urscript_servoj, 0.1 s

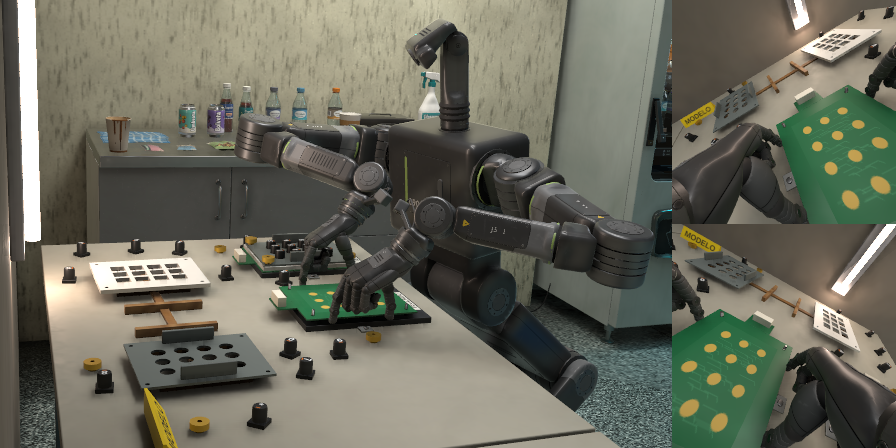R joints 103 9 -99 126 -125 98 -44, 378 48 25, 6 20 -98, 97 -26 1, 64, tips 13 -9 122, 16 96 126, 6 44 74, -10 40 66, -21 39 60. L joints 71 76 -65 131 67 -60 48, 426 231 28, -4 -19 -98, -97 24 -1, 64, tips 14 9 123, 16 -97 126, 7 -44 75, -10 -40 66, -22 -39 60. Torso joints 208. Base. Camera 1304 1399 568, -55 -79 -25, -83 56 6
servoj([1.8028, 0.1635, -1.7204, 2.1941, -2.1781, 1.7121, -0.7758]) # right
rq_move(85) # right
set_thumb([0.013, -0.009, 0.122]) # right
set_index([0.016, 0.096, 0.126]) # right
set_middle([0.006, 0.044, 0.074]) # right
set_ring([-0.010, 0.040, 0.066]) # right
set_little([-0.021, 0.039, 0.060]) # right
servoj([1.2472, 1.3182, -1.1281, 2.2833, 1.1656, -1.0411, 0.8348]) # left
rq_move(84) # left
set_thumb([0.014, 0.009, 0.123]) # left
set_index([0.016, -0.097, 0.126]) # left
set_middle([0.007, -0.044, 0.075]) # left
set_ring([-0.010, -0.040, 0.066]) # left
set_little([-0.022, -0.039, 0.060]) # left
set_torso([0.208])
set_base([0.000, 0.000, 0.0000])

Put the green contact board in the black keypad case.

servoj([1.7940, 0.1604, -1.7302, 2.1906, -2.1982, 1.6994, -0.7736]) # right
rq_move(88) # right
set_thumb([0.019, -0.008, 0.123]) # right
set_index([0.020, 0.095, 0.126]) # right
set_middle([0.006, 0.043, 0.075]) # right
servoj([1.2333, 1.3116, -1.1357, 2.2890, 1.1520, -1.0230, 0.8377]) # left
rq_move(90) # left
set_thumb([0.019, 0.008, 0.123]) # left
set_index([0.021, -0.093, 0.128]) # left
set_middle([0.006, -0.044, 0.075]) # left
set_little([-0.021, -0.038, 0.060]) # left
